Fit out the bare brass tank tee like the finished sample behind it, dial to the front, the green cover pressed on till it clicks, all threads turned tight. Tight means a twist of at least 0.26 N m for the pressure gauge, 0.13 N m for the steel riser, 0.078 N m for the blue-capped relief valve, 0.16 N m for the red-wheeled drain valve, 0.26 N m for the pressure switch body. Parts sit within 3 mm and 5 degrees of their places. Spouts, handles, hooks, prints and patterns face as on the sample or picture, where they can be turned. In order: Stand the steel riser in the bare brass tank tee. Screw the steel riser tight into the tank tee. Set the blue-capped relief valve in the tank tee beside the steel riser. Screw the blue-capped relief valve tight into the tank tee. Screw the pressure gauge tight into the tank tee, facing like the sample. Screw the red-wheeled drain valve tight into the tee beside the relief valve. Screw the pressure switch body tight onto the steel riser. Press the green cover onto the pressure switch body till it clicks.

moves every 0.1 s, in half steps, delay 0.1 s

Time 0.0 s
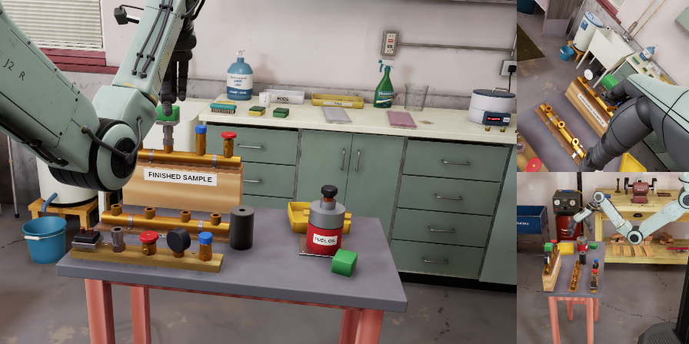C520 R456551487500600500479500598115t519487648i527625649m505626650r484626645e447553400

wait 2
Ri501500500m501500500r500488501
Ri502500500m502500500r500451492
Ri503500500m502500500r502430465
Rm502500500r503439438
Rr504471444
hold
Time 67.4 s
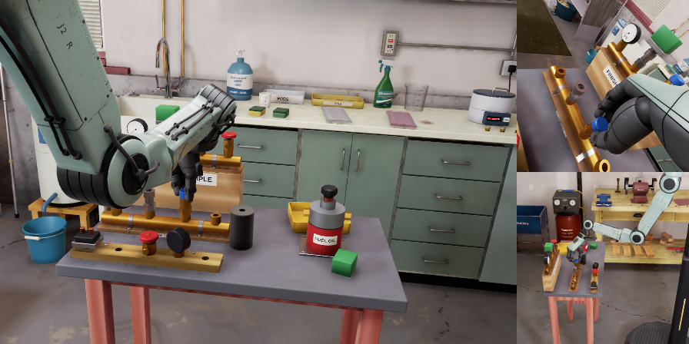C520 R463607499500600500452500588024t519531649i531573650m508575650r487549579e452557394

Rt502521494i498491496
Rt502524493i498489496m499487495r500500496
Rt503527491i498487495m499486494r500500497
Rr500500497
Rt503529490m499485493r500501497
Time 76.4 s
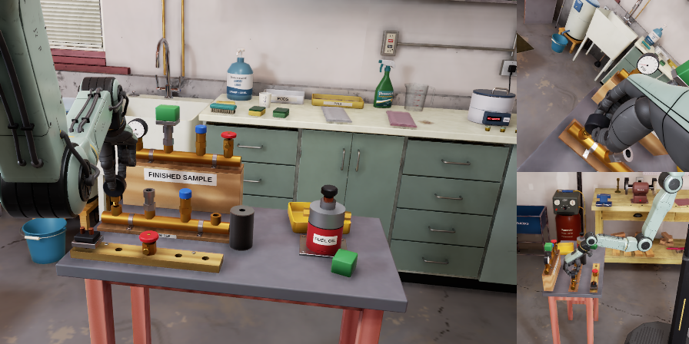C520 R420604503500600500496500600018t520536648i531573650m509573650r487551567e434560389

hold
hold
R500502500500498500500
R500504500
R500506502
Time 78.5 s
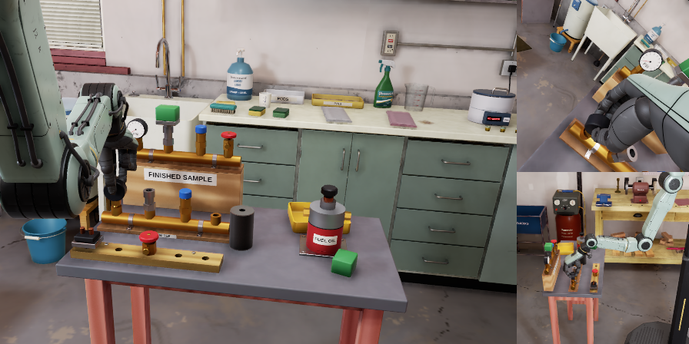C520 R420607504500600500505500600018t520536648i531572650m509573649r487551567e434560388

R500504500500544500500
R500504500500542500500
R500504500500540500500
R500504500500538500500
R500504500500524498500
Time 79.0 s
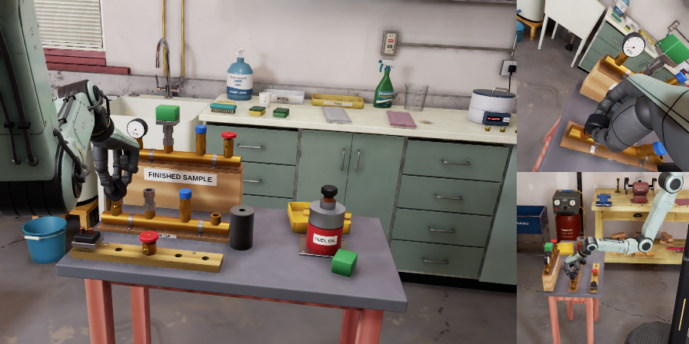C520 R420607504500600501542500591018t520536648i531572650m509573649r487551567e430559390

hold
hold
R500500500
hold
hold
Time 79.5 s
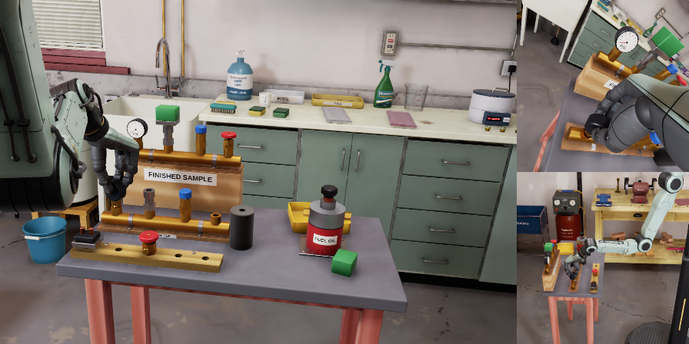C520 R420607504500600500545499589018t520536648i531573650m509573650r487551567e430559391

hold
R500502500t505532488i497483493m498484492
R498504500498498500500t502514496i499493497m499493497
R488500505498484500500t500499500i500501500m501500500
R477496514500470502500m501501500
R470496530500462502500
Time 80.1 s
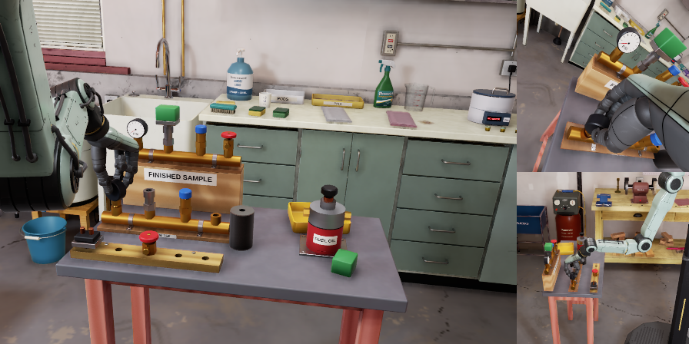C520 R418607505500600500535500594022t519533648i531575650m509574650r487551567e430559391

R477496546500460500500t501500500i500501500m500501500
R496496554502460500500t501500499i500502500m500503500
R518498553502462502500t500497499i500507500m500507500r500499502
R535500536500462502500t499493500i500510500m500510500r500499506
R543500515500460502500t499489500i500512500m500512500r500497508
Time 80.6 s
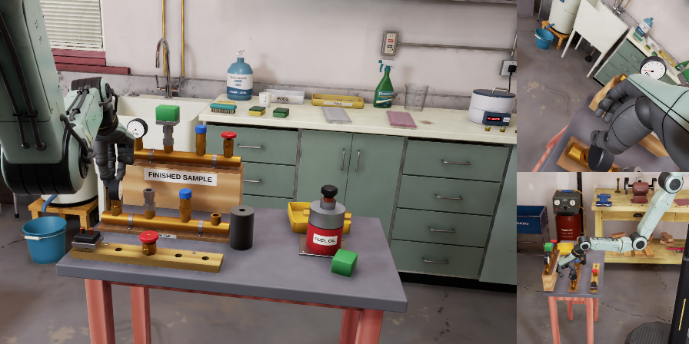C520 R417606516500600500502500600029t521531648i531578650m509578650r487551568e433554401

R539500485502460500500t498488500i500509500r500498508
R525502462502462500500t498488500r500499506
R504504446500466500500t498489501r500500504
R484500445500474502500
R467500458498486500500
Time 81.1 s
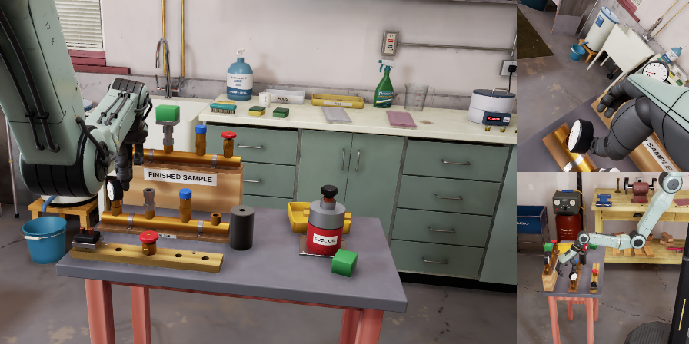C520 R423606509500600500468500595053t518517648i531589650m509589650r487548579e438557395

R454502479t502500500r500500501
R450502503t502503500
R455502523t503505500
R473500540500500502500t502506500
R493500551t502507500
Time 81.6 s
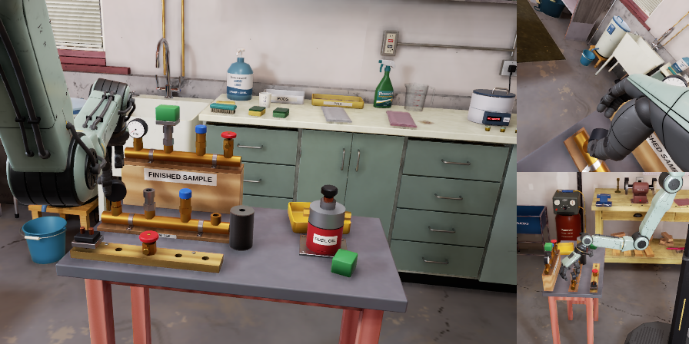C520 R411607508501600499464501593054t519516649i531589650m509589650r487548580e434556398

R517500547t501507500
R537500538t500506500
R551500515t497504500
R555502490t496501500
R544504465t495498500
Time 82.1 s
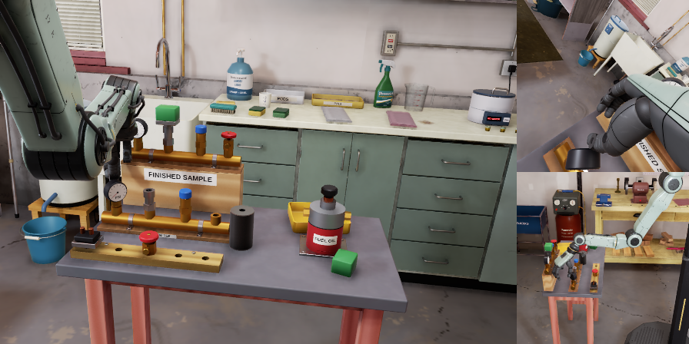C520 R418606517500600500464500593043t522527649i531589650m509589650r487548580e437553404

R525502450t497496500
R498500448t499495501
R477502453t500495501
R458502473t501495501
R449502493t502497500
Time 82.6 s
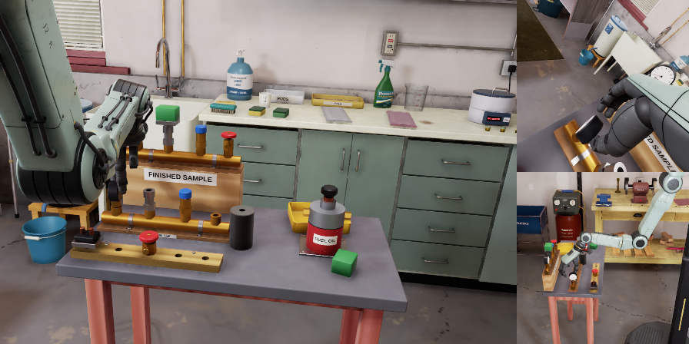C520 R420607506500600500464500593048t516522649i531589650m509589650r487548580e437558393

R453500517t503499500
R466500534t503501499
R485500547t503504499
R507500550
R527498542t500505500
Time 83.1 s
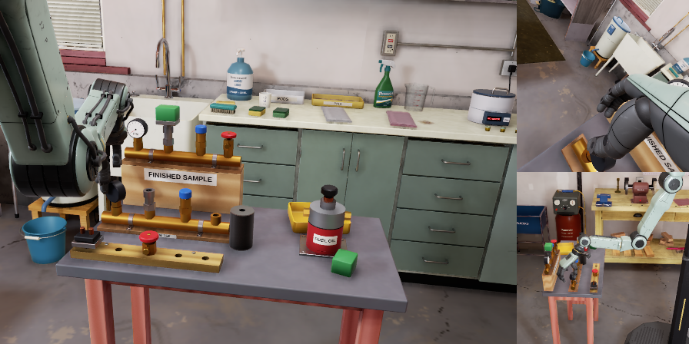C520 R411607513500600499464501593051t521519649i531589650m509589650r487548580e434554402

R538500527t498504500
R541502509
R534500498t496499500
R520494503
R507486508t497496500
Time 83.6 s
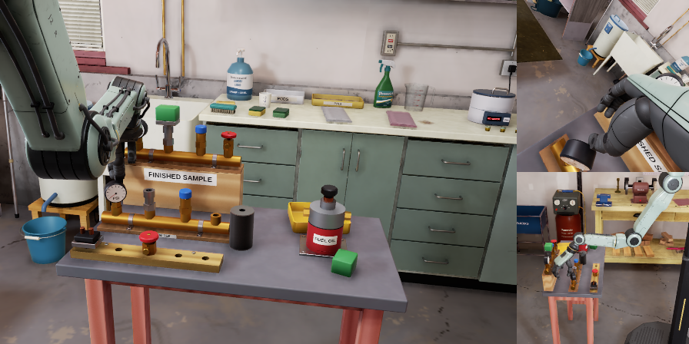C520 R420606518500600500464500593045t520525648i531589650m509589650r487548580e437552406

R500470500
R501458484t500499500
R501470454t501501500
R501490430
R501500432
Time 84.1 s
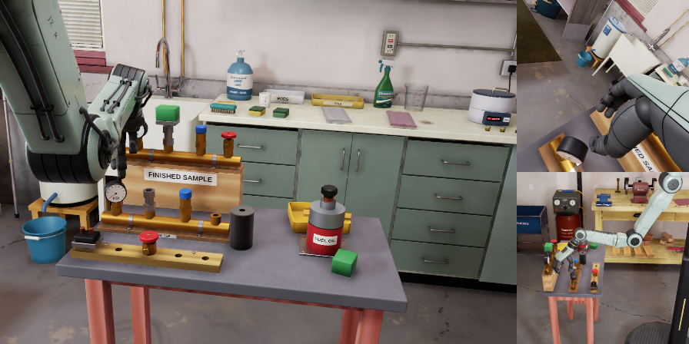C520 R420600510500600500464500593047t519523648i531589650m509589650r487548580e437556398

R501502452
R500502476
R500502494
hold
hold
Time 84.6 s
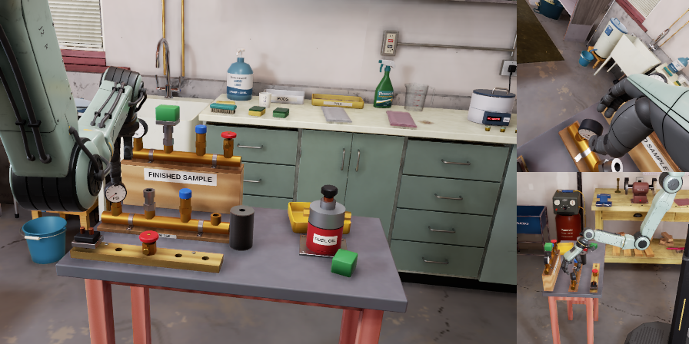C520 R420600503500600500464500593047t519523648i531589650m509589650r487548580e437559392

R500516498t500501500i500498500m499498500
R500534498t500504500i500495500m499495500
R500540500
R500534502t500504500i500495500m500495500
R500520500t500504500i500495500m500495500
